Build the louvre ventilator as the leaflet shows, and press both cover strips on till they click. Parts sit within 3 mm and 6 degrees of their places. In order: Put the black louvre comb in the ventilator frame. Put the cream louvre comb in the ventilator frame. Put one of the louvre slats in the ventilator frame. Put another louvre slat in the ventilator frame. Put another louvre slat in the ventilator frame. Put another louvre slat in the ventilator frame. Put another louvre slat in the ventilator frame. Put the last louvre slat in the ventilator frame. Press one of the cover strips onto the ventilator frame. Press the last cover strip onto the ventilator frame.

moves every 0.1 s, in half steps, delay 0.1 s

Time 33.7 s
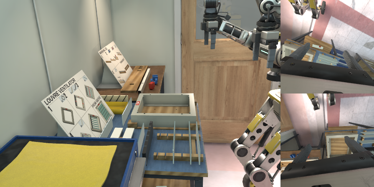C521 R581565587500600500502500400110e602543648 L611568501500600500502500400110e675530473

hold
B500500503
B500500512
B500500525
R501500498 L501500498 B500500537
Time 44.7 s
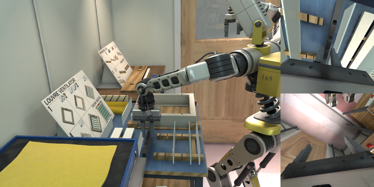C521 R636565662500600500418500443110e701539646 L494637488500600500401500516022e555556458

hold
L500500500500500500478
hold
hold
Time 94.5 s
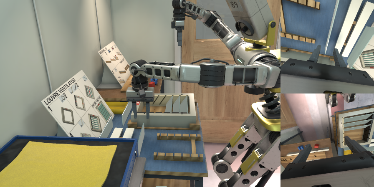C521 R547566622500600500490500400110e601539660 L488620501500600501401500515042e550564463

L500500500
hold
hold
hold
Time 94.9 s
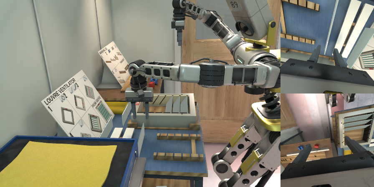C521 R547565622500600500490500400110e601539660 L488620500500600500401500515042e549564463

L496514480500500500472
L493532459
L490546444
L490552442499500502500
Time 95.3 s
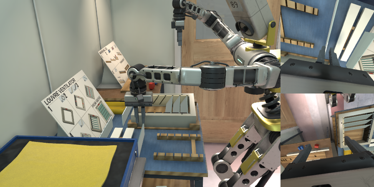C521 R547565622500600500490500400110e601539660 L487624495500600500401500515014e550566461

L493552458
L498548480
L499542496
L500536500
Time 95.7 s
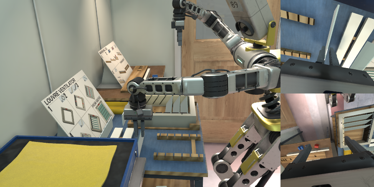C521 R547566622500600500490500400110e601539660 L485635487500600500401500515014e551571458

L500522500
hold
hold
L500500500500500500486
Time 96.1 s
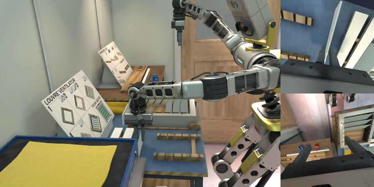C521 R547566622500600500490500400110e601539660 L485639487499600500401499515014e551574458

hold
hold
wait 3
L500466500e499476502
L499432502
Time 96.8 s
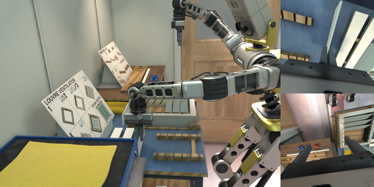C521 R547566622500600500490500400110e601539660 L485639487500600500401500515003e551574458

L502402505
L509400511499500502500
L524424540501500509500
L541460571501500515500e518468479
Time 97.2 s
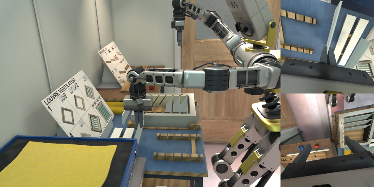C521 R547565622500600500490500400110e601539660 L486621488499600500401499515003e552565457

L550484589502500520500
L555496593503500522500
L555502593503500522500
L555502593503500522500
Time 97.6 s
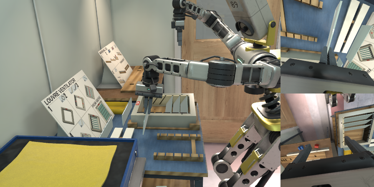C521 R547566622500600500490500400110e601539660 L496616506484599501402484515003e555560454

L556500595504500520500e491480526
L556500595504500520500
L554500595501500522500
L555502593501500522500
